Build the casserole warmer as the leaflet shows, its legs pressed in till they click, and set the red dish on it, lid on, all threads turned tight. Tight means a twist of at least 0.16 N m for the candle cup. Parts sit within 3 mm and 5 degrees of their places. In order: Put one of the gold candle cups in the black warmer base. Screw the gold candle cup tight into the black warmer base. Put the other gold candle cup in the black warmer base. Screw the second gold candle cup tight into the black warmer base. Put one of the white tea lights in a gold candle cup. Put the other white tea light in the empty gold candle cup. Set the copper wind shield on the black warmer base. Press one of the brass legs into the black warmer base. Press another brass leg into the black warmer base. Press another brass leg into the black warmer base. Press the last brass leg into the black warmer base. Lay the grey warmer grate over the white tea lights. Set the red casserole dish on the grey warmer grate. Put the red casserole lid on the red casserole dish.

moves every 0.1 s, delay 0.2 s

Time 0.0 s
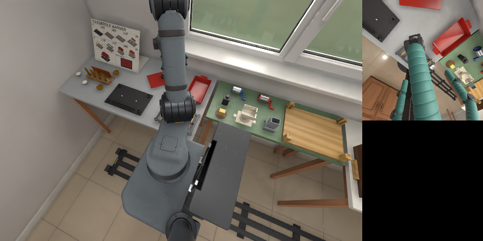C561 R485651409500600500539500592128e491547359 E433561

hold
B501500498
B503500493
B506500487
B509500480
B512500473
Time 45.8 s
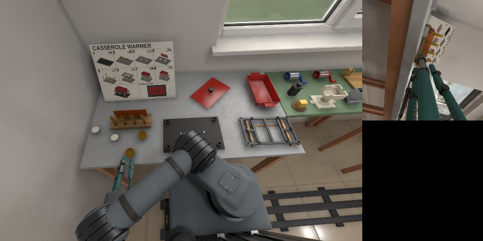C558 R436673301495514599413450502035e455608243 E496558

R500500500
R500499499
R500493498
R500488498499500499529
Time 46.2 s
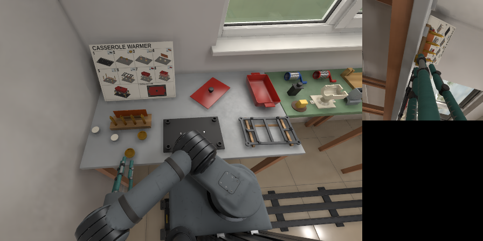C558 R436673301495514599413450502035e455607242 E496558

R500487501493500499500
R501489505485500499500
R502493510475500499500
R502496512467501499500
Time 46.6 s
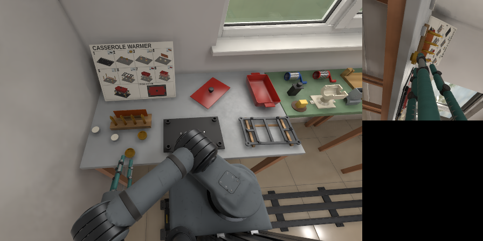C558 R436668302495525597412452508046e458595247 E496558

R503497513463501498500
R503497513461501497500
R503497513461501497500
R502496513461501498500
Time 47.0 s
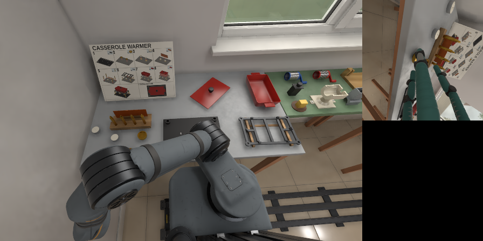C558 R437667306496566575411463528064e468574266 E496558

R501495511463501498500
R501495510467500499500
R500497508473500499500
R500499506479500499500
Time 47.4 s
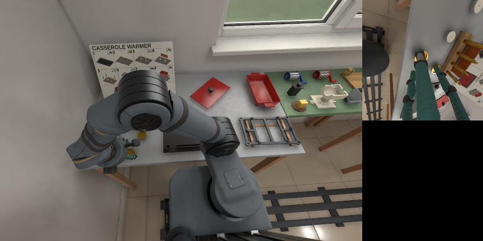C558 R438665311499596529411487543064e482556294 E496558

R499502504486500499500
R499504502492500500500
hold
hold
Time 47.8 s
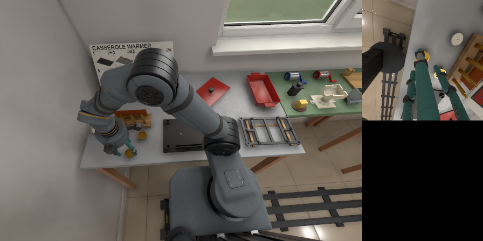C558 R438665314500600501411500545064e485555309 E496558

hold
R500507500
R500514500
R499521500
